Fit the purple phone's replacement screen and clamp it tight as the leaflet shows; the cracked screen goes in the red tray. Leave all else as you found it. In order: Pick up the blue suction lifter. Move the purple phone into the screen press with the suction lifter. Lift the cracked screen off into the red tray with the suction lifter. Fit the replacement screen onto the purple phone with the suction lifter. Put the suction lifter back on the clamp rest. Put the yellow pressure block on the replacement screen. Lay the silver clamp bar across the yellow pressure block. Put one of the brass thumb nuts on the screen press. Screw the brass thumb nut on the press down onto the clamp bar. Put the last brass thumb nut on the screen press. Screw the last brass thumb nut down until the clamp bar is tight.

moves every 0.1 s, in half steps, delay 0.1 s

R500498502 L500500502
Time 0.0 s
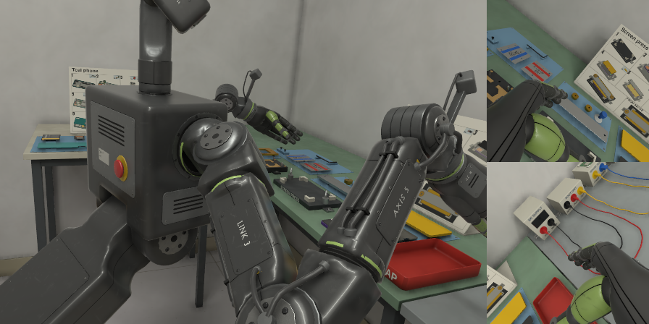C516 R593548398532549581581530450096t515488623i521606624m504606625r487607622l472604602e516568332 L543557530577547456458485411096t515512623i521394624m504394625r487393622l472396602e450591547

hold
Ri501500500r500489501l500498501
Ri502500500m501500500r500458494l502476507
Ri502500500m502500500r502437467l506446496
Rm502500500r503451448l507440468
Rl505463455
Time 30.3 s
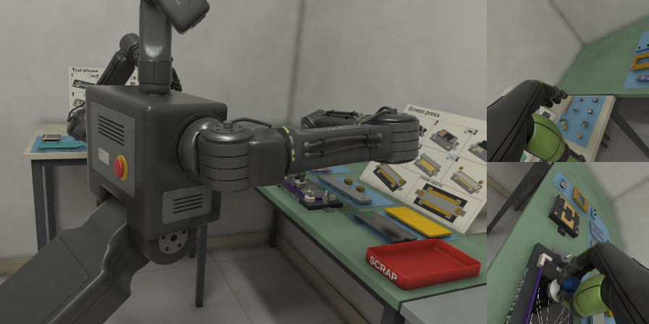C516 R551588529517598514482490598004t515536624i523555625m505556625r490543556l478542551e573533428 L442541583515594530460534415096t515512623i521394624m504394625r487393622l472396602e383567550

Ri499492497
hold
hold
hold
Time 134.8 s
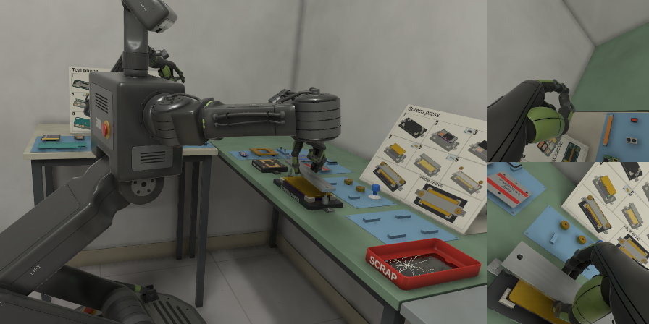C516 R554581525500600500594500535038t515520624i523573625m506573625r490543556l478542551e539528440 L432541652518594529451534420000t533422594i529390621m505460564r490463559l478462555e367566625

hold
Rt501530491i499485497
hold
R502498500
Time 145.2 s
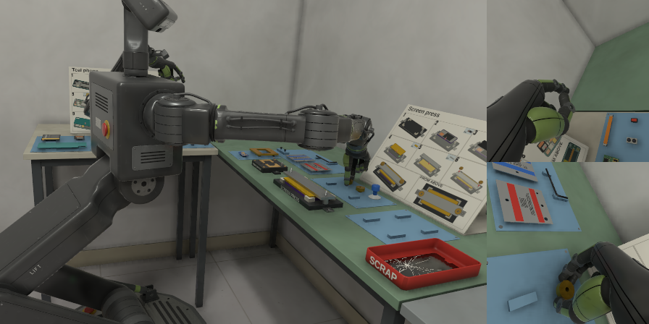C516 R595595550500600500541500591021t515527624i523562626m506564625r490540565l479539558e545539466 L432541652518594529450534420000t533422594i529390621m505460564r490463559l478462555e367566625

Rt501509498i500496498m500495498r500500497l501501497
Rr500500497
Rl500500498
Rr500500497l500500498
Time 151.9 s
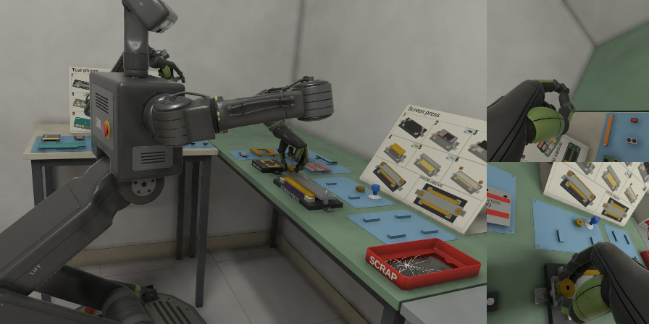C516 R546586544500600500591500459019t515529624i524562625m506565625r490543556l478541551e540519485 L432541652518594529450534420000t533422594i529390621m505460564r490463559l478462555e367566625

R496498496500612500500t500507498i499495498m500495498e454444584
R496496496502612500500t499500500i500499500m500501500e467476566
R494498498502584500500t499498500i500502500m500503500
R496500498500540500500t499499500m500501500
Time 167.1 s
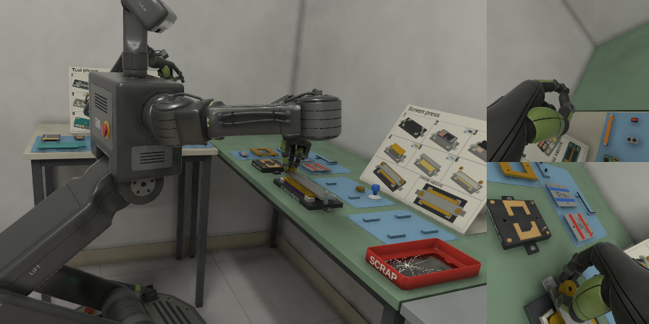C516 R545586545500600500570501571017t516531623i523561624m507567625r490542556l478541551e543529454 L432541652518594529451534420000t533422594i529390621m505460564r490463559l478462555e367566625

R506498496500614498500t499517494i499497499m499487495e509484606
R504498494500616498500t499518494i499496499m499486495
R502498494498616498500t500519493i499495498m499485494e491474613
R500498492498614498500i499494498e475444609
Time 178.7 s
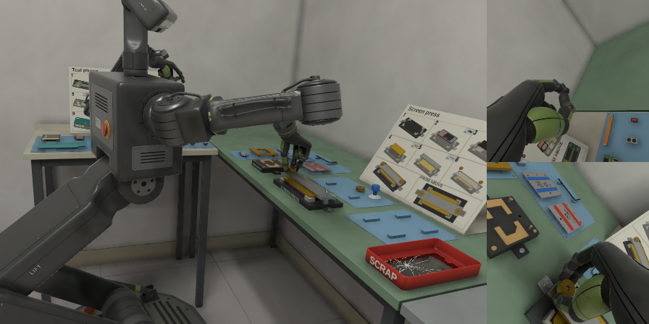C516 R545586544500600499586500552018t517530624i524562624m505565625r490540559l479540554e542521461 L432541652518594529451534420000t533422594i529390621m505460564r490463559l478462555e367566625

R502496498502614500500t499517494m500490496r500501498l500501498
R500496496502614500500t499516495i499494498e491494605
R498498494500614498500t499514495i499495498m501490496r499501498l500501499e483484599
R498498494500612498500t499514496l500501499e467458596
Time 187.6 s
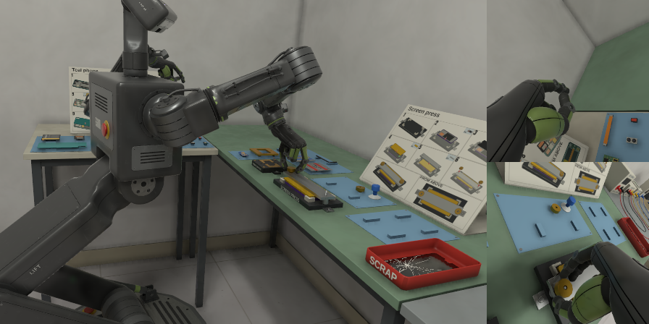C516 R546586544501600499593499464028t518525624i524566624m506572626r491541557l478542552e536507485 L432541652518594529450534420000t533422594i529390621m505460564r490463559l478462555e367565625

R500500498500390500500t499499501i500502501r500499502l501498502
R500500498500390500500t498498500i500502500r500499504l501498503e511508395
R500498498498390502500t498498500i500503500l501499504
R500498498498392502500t498499500i500501501m500498500e501522400
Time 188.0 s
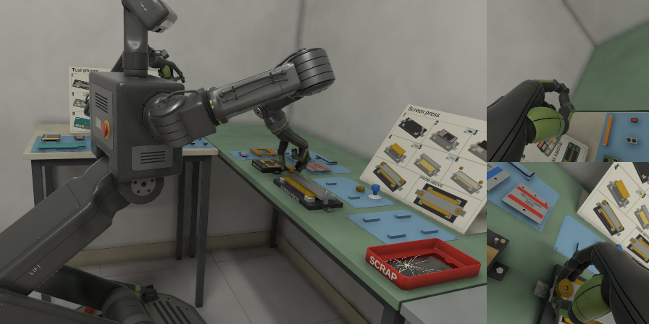C516 R546586544501600499590500543031t516524624i524569625m506572626r491540561l479539555e538509464 L432541652518594529450534420000t533422594i529390621m505460564r490463559l478462555e367566625

R502500498500404500500i500501501r499500502l500500504e496518420
R502500498500418500500l500500502e491506446
R502500498500432502500r500500502l500500502
R504498500500458502500r500500502
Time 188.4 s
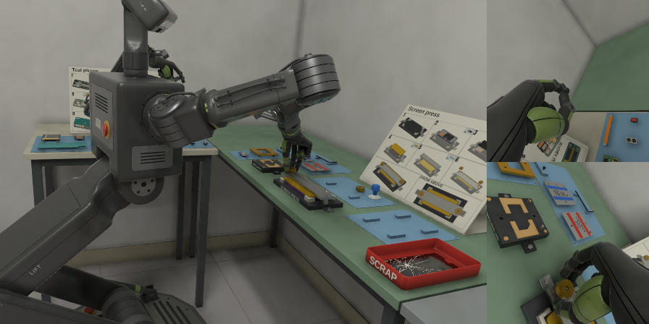C516 R545586544501600499548500588031t515523624i524570626m506570626r490540563l478539559e537512451 L432541652518594529451534420000t533422594i529390621m505460564r490463559l478462555e367566625

Rr500500502
Rr500500502
hold
R500500498t500501500i500499500m500499499
R498502498m500499500
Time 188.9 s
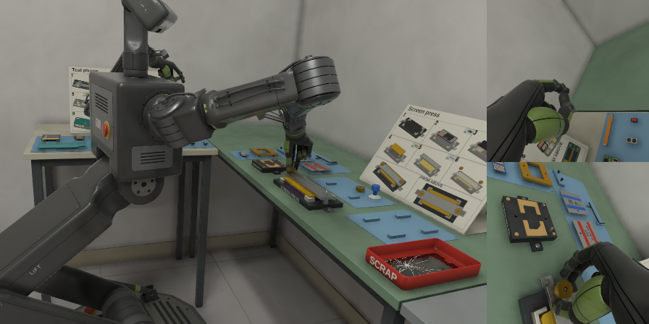C516 R546586544501600500542500591031t515523624i524570626m506570626r490540566l479539559e537512450 L432541652518594529451534420000t533422594i529390621m505460564r490463559l478462555e367566626

R498504500
Re504510500
hold
hold
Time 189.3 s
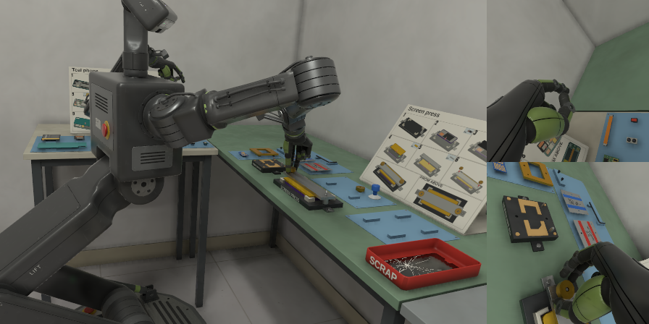C516 R545586544500600500542500591029t515524624i524569625m506569625r490540566l479539559e538513450 L432541652518594529451534420000t533422594i529390621m505460564r490463559l478462555e367566626

Rt500504500i500495500m500495500
hold
Rt500504500i500494500m500494500
Rt500501500i500499500m500499500
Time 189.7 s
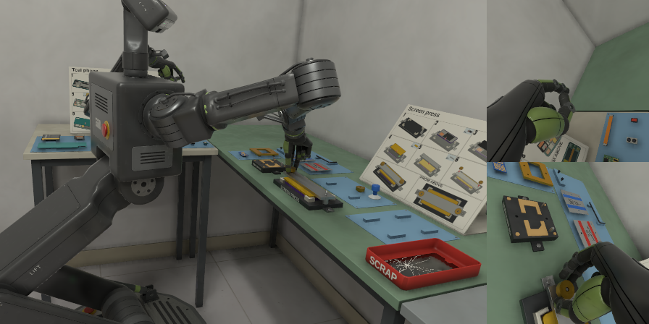C516 R545586544501600499542500591024t515526624i524564626m506565626r490540566l479539559e538513450 L432541652518594529451534420000t533422594i529390621m505460564r490463559l478462555e367566625

Rt501518495i499492497m500492496r500501499l500500499
R500502498t503533487i498486494m499485492r500500497l501500497
R500502498500504500500t505540481i497482492m499480490
R500500498500524500500t505539481r500500497l501501497e506512504
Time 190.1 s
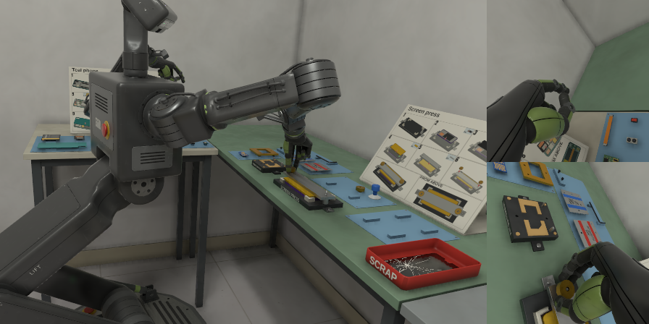C516 R545586544500600499542500591018t515529624i524561624m506564625r490540564l479539557e538513450 L432541652518594529451534420000t533422594i529390621m505460564r490463559l478462555e367566625

R500500500502546500500t505539481i497482493m499479490r500500497
R502498500502556498500t506538482r500500497l500500498
R502498500502558498500t506532487i497486495m499482492r500500497l500500498
R502498500502558500500t506530488i496487495m499483492l500500498
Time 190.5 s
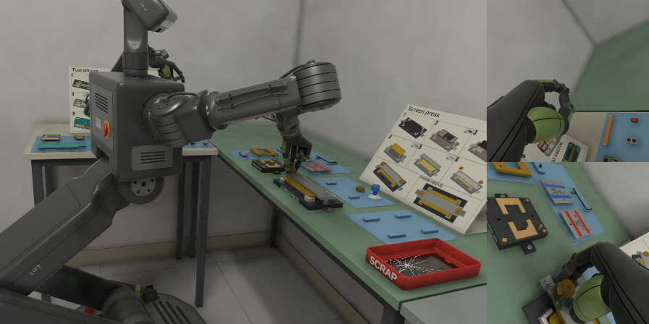C516 R545587544501600499569500573017t513529624i525560624m506564625r490540560l479540555e539514455 L432541652518594529451534420000t533422594i529390621m505460564r490463559l478462555e367566625

R502498500502558500500t507522492i497492497m499486494r500501497l500501498
R502498498500558500500t509521493l500501498
R502498496500554500500t510521493l500501498e497484554
R500498498500498500500t510524492i498491497r499501499
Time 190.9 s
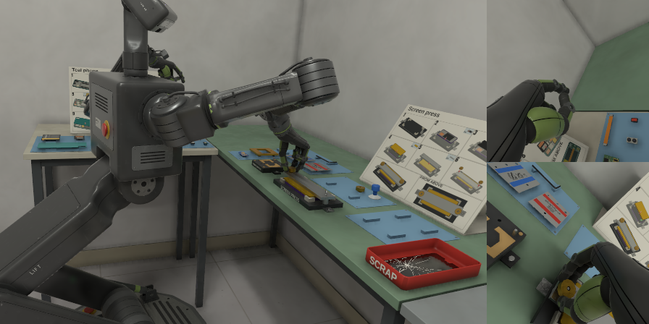C516 R545587545500600500592500539018t513529623i524560624m506565625r491541557l479541552e540512466 L432541653518594529451534420000t533422594i529390621m505460564r490463559l478462555e367566625

Rt505522492l500501499
hold
Rt501521493m500485494r500502499
hold
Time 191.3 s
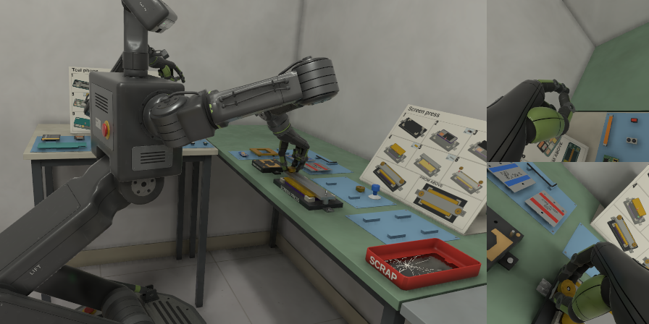C516 R545587545501600500590499544016t518531623i524560624m505565625r490542556l478542551e540513463 L432541652518594529450534420000t533422594i529390621m505460564r490463559l478462555e367565626

Rt500523492i498490497m500484493
R500498496500514500500t501527490i497488496m500482492
R500498496502532500500t501527489
R500500496500530500500t501526490
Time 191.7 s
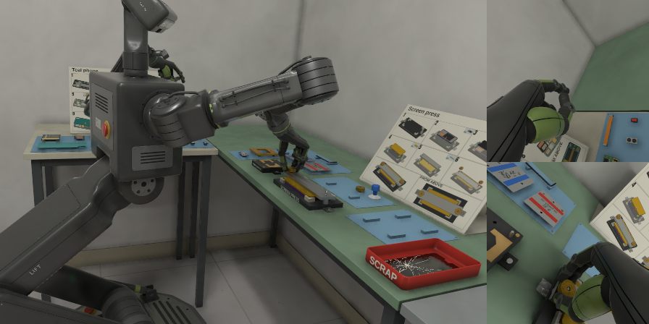C516 R545586545501600500593499538016t517531624i524559625m507565626r490543556l478542551e540512466 L432541652518594529451534420000t533422594i529390621m505460564r490463559l478462555e367566626

Rt502525490i498490496
Rt503524491i498491496m498482492
Rt503521493i499493497m498484493
R502500494500502502500t503522492m498483492
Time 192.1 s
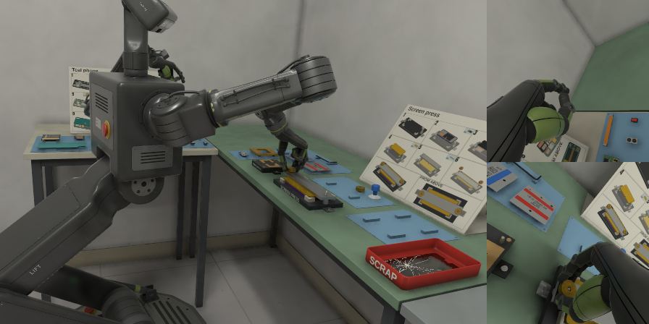C516 R545587545501600500596499529016t515530624i524559624m507566626r490543556l478542551e540512468 L432541653518594529451534420000t533422594i529390621m505460564r490463559l478462555e367565626

R502500494500514500500t504527489i498490496m498480491
R500500494500530500500t504529488i497489496
R500498494500530500500m499479490
Rt507529488
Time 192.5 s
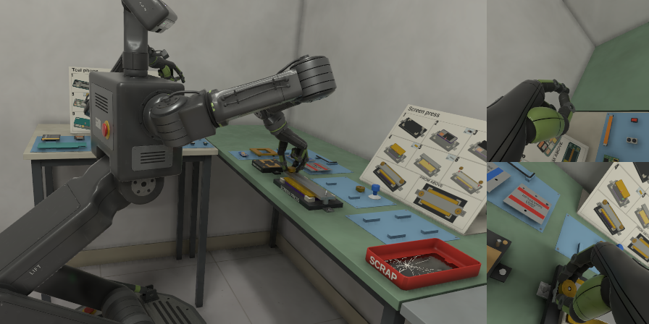C516 R545587545501600500599499516016t513531623i523558624m505566626r490543556l478542551e540512472 L432541653518594529451534420000t533422594i529390621m505460564r490463559l478462555e367565626

hold
Ri499491496
R500498496500500500500t500523490
hold
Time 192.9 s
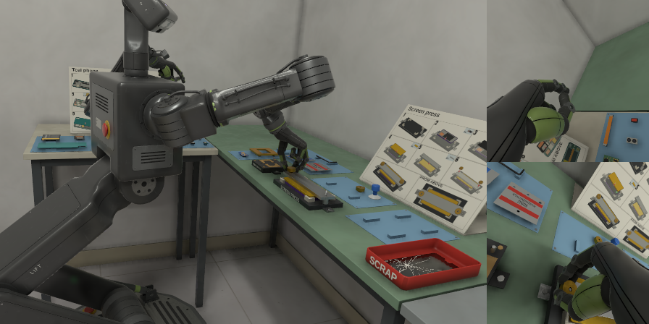C516 R545587546501600500599499513011t520535623i523557624m506566626r490543556l478542551e540512472 L432541653518594529451534420000t533422594i529390621m505460564r490463559l478462555e367565626

Rt498522491i498493497
hold
hold
R500498498500500500500t497523490
hold
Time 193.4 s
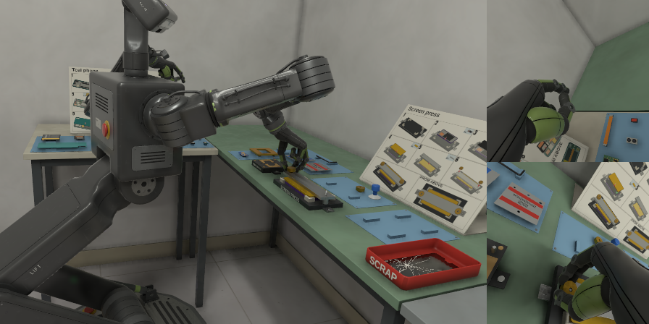C516 R545587546501600501599499514011t518534623i523556623m505566626r490543556l478542551e540512473 L432541652518594529450534420000t533422594i529390621m505460564r490463559l478462555e367565626

hold
R500498496
R500498498t497522490i499495498m500478489
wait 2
Rt496523490
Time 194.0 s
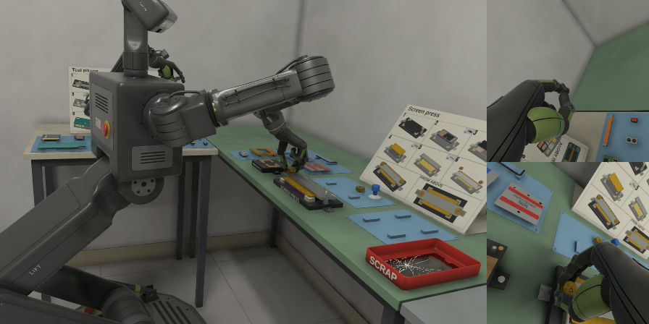C516 R546587546501600501599499513011t518534623i523556623m508565625r490543556l478542551e540512473 L432541652518594529450534420000t533422594i529390621m505460564r490463559l478462555e367565626

Rt497517494i500497499m498485494
Rt499505499i500499500m499495499
Rt500499500i500501500m500501500
Rt500497500i500503500m500503500
Rt500495500i500507500m501505499
Rt498491500i500512501m499506499r500499502l500499501
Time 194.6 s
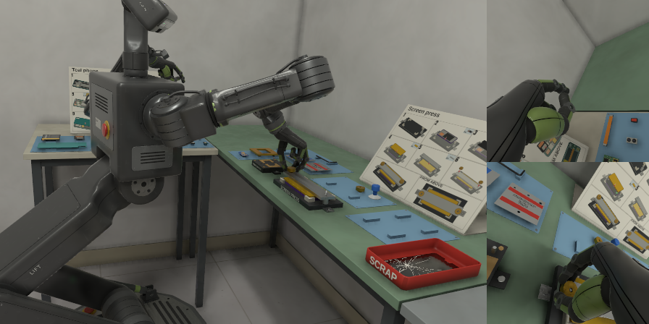C516 R545586546501600500599499514019t518530623i523560624m508569626r490543556l478542551e540512473 L432541652518594529451534420000t533422594i529390621m505460564r490463559l478462555e367566625

Rt498493501i500511502m499504500r500498506l501498505
Rm498500500r500499504l500498504
Rt499498501i501503501r500497504l501498506
Rr500499505
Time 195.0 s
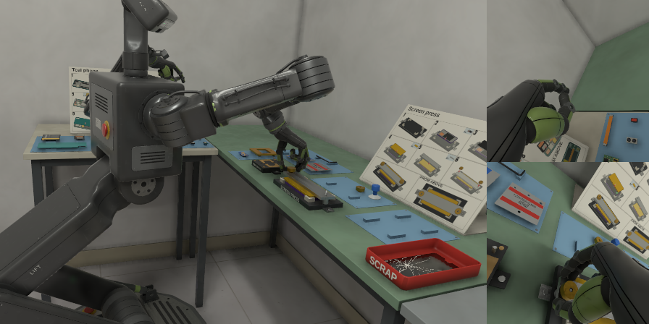C516 R545586546501600501599499514033t516523624i523570626m506572625r490541561l478540556e540512473 L432541652518594529451534420000t533422594i529390621m505460564r490463559l478462555e367566625

Rt499500500l501500504
Rr500501503l500500502
hold
R502500496t500501500i500498500r500500501
R503500486t500506499i499496499m500497499r500500499l500500499
